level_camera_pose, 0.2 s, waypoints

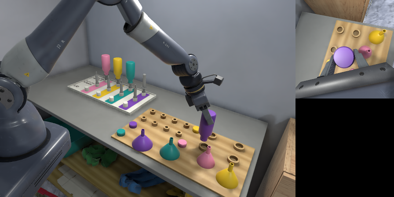R 244 412 641, 50 87 -4, -6 -1 -100, 51. Base. Camera 1326, 2 47 88, 100 -4 0
R561603410550587496494499400051 B500500500

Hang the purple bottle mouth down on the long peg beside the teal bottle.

R556598420550587500501499400049
